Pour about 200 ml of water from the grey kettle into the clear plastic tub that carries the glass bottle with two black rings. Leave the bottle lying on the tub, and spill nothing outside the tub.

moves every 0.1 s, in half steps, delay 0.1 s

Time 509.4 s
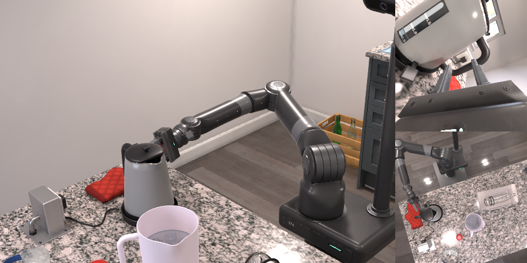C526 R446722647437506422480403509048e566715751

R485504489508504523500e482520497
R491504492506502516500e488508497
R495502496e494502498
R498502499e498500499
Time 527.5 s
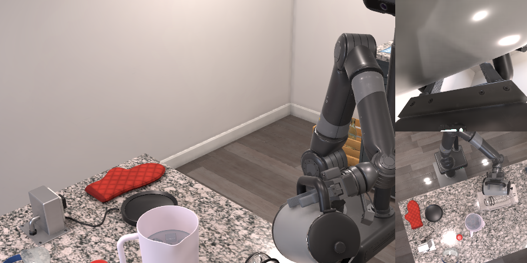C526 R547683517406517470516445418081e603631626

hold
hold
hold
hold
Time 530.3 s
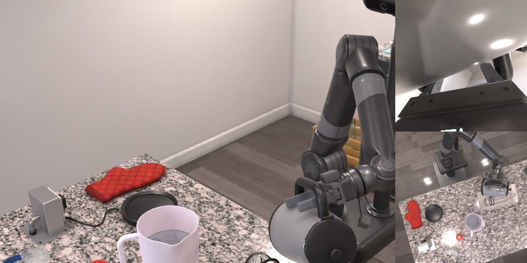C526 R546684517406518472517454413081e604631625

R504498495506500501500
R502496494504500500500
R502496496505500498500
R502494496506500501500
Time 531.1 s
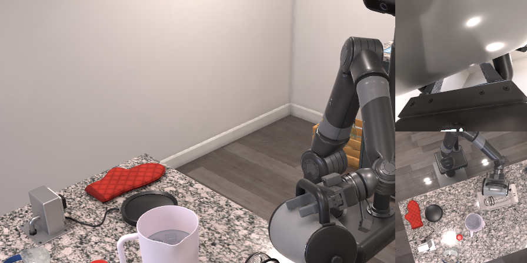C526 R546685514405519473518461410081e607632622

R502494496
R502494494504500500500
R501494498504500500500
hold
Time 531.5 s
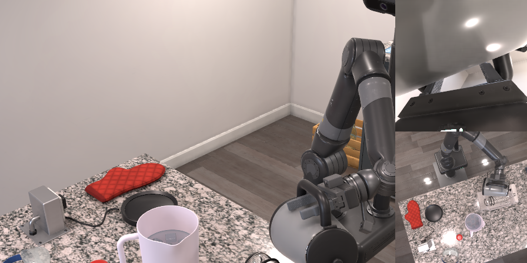C526 R546685513405519474518464408081e608633620

hold
hold
hold
hold
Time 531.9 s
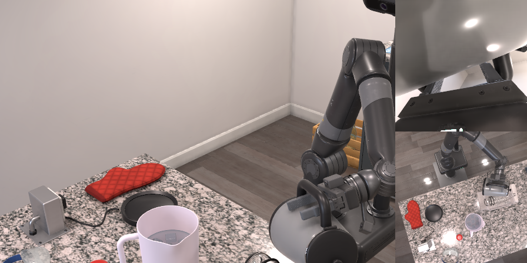C526 R546685513405519474518465408081e608633620

hold
hold
hold
hold
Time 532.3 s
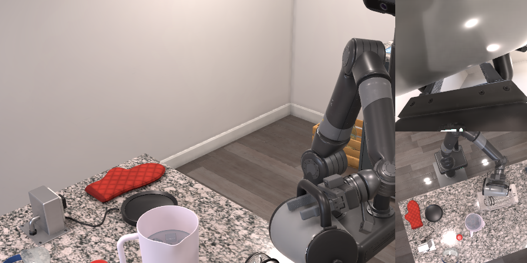C526 R546685513405519474518465408081e608633620

hold
hold
hold
hold
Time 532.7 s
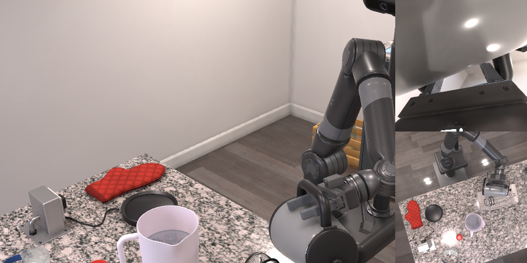C526 R546685513405519474518465408081e608633620

hold
hold
hold
hold
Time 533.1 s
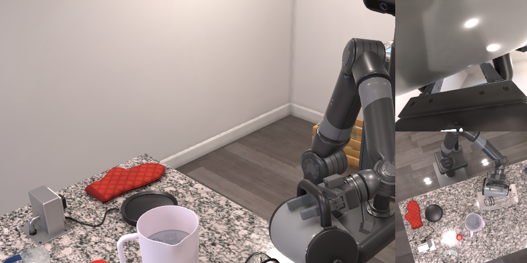C526 R546685513405519474518465408081e608633620

hold
hold
hold
hold
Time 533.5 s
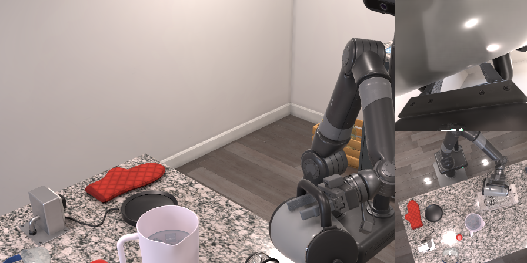C526 R546685513405519474518465408081e608633620

hold
hold
hold
hold
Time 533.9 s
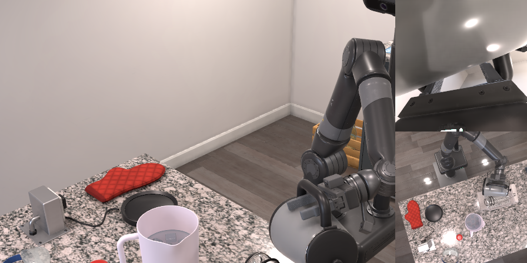C526 R546685513405519474518465408081e608633620

hold
hold
R499494506496500498500
R500494511491500496500
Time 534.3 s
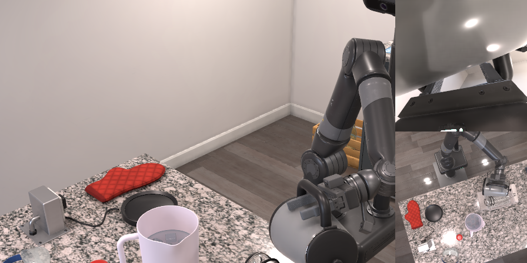C526 R546685513405519474518465408081e608633620

R497492518485500496500
R498490519483500495500
R498488519481500494500
R503486514483500495500
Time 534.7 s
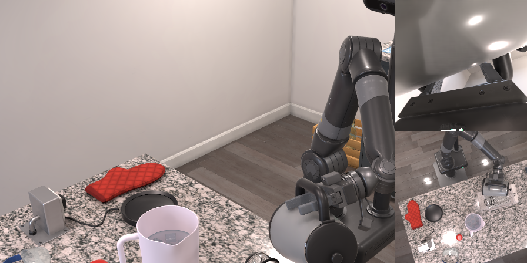C526 R546684516406518472517455412081e606632624

R506488507485500494500
R508488501489500495500
hold
hold
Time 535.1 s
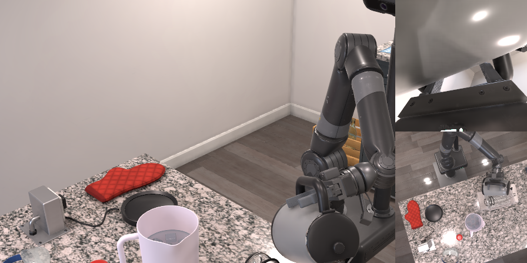C526 R546683517406518470516445418081e604631627

hold
hold
hold
hold
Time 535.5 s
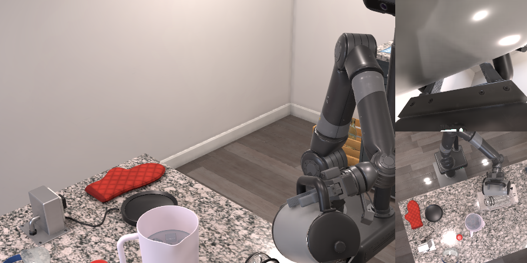C526 R547683517406517470516445418081e604631627

hold
hold
hold
hold
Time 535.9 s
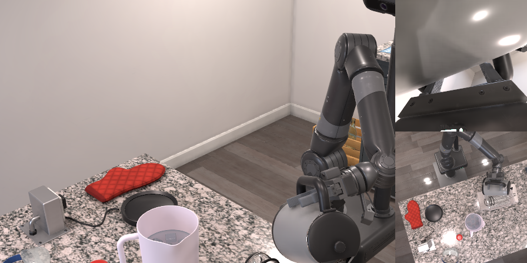C526 R547683517406517470516445418081e604631627

hold
hold
hold
hold
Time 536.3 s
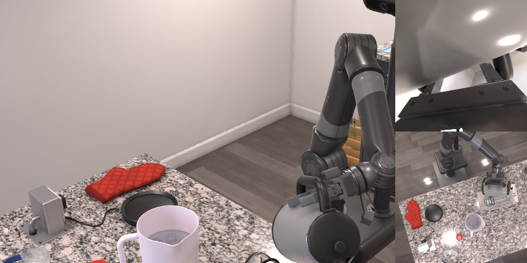C526 R547683517406517470516445418081e604631627

hold
hold
hold
hold
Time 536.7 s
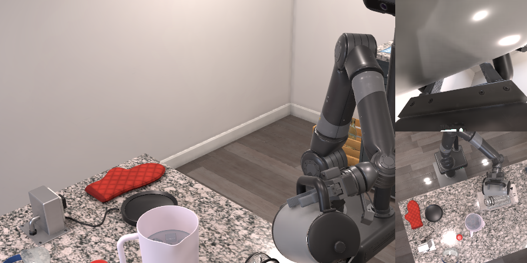C526 R547683517406517470516445418081e604631627

hold
hold
hold
hold
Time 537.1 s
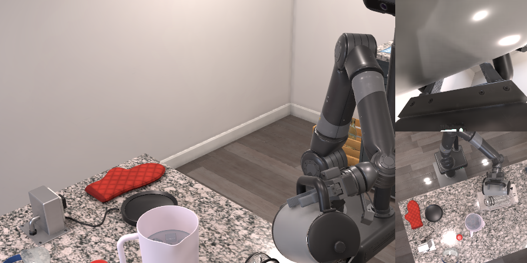C526 R547683517406517470516445418081e604631627

hold
hold
hold
hold
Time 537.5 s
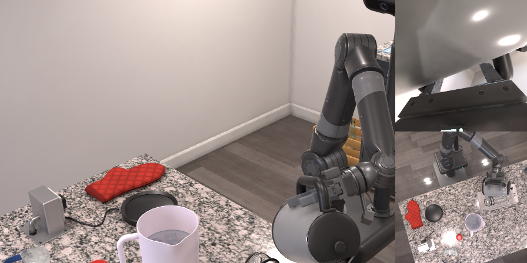C526 R547683517406517470516445418081e604631627

hold
hold
hold
hold
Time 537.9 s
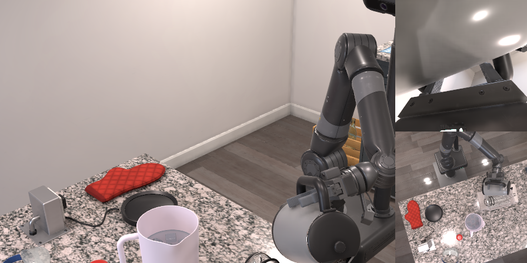C526 R547683517406517470516445418081e604631627

hold
hold
hold
hold
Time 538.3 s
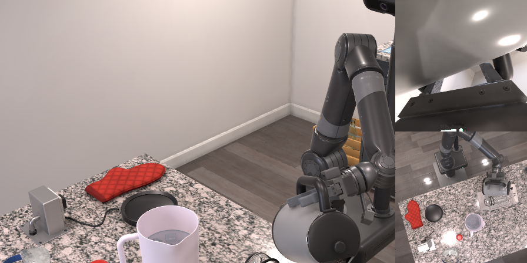C526 R547683517406517470516445418081e604631627

hold
hold
hold
hold
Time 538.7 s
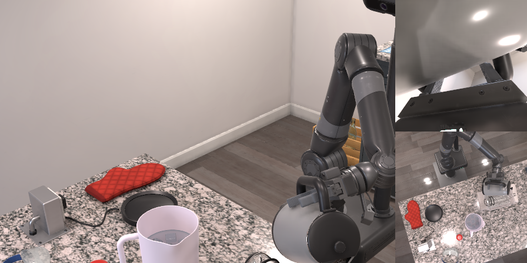C526 R547683517406517470516445418081e604631627

hold
hold
hold
hold
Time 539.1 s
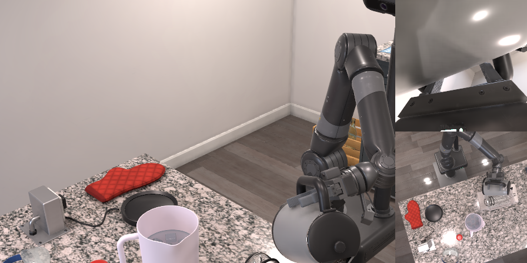C526 R547683517406517470516445418081e604631627

hold
hold
hold
hold
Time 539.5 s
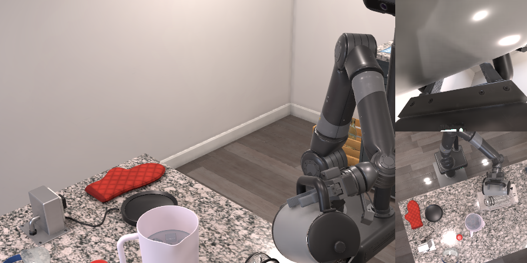C526 R547683517406517470516445418081e604631627

hold
hold
hold
hold
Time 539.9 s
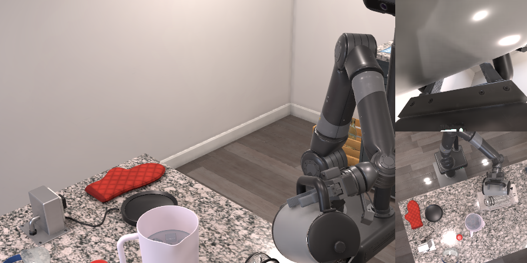C526 R547683517406517470516445418081e604631627

hold
hold
hold
hold
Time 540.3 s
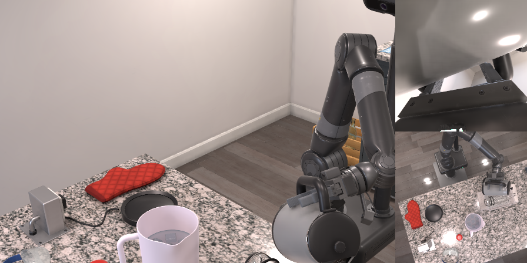C526 R547683517406517470516445418081e604631627

hold
R499490508493500497500
R497486518485500496500
R490480533476498494500
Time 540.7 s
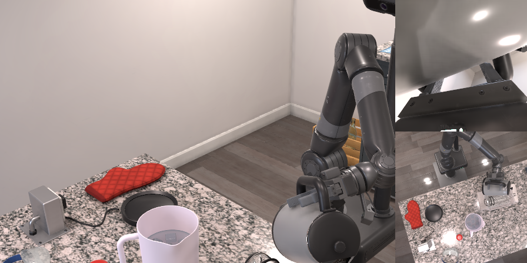C526 R547682518406517470516444419081e603631627

R482474542471498492500
R470466555465498489500
R461462560464498489500
R451458568463496491500
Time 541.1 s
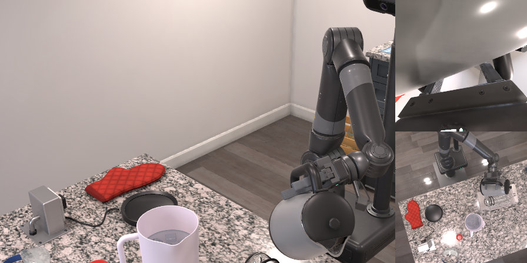C526 R543678525407514465514428432081e595628637

R441454571463496491500
R431452575464494489500e402514610
R425452574464494487500e401524614
R417454577466492488500e406534618
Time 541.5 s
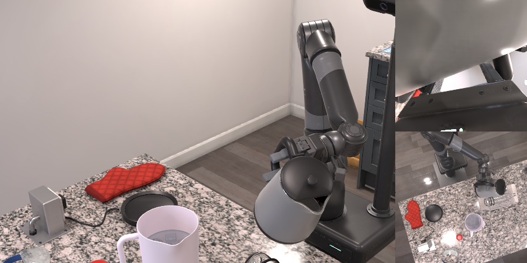C526 R532670539409510459512412453082e578629657

R417458576470492489500e420542616
R412462578472492490500e429552615
R413468576472492490500e435558611
R410474577474492489500e440566609
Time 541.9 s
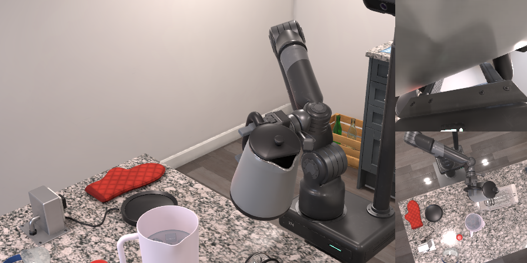C526 R516662554413506452508404472081e561637680

R411482575476490490500e445574607
R410488577478488491500e451580603
R410494579481488489500e458586597
R410498579482490490500e465588592
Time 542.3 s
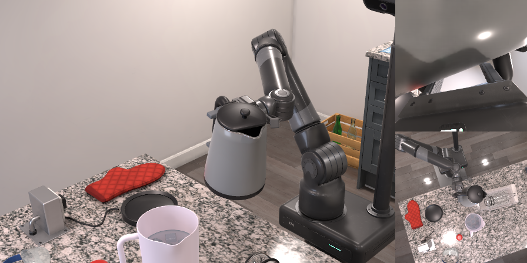C526 R497659569417503445505401487081e551651702

R410502577482490490500e471590583
R411508575484488491500e477588575
R412510578484488491500e486586568
R410514577486490492500e494578560
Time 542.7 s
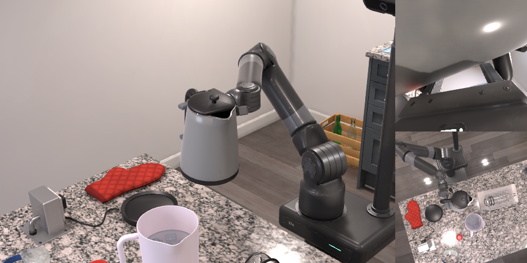C526 R480660584422501438501400496081e545668719

R412516578489490491500e500566550
R413520576491490492500
R413522576490490493500
R415532572492492494500
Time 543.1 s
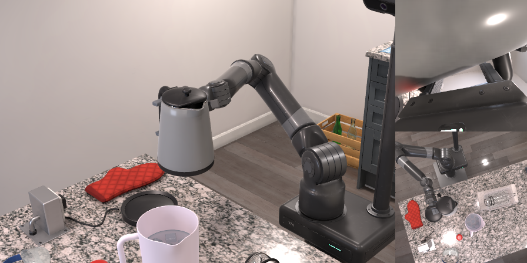C526 R462664600427501431498400501081e546682730

R416538573493492495500
R422550569494492493500
R428562567494494493500
R439576556494496493500
